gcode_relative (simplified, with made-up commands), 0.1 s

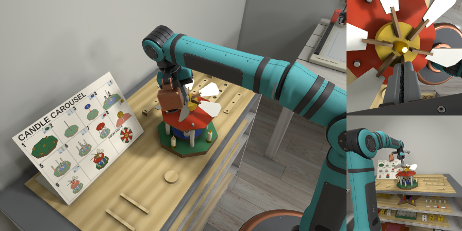R 622 -120 230, -33 -15 -93, -85 -38 36, 3. Base. Camera 323 521 834, 34 -63 -70, -88 -48 0

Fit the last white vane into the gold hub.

G91 G1 X-0.9 Y-0.7 Z0.0 A1.8 B-2.2 C-0.5 S0.0
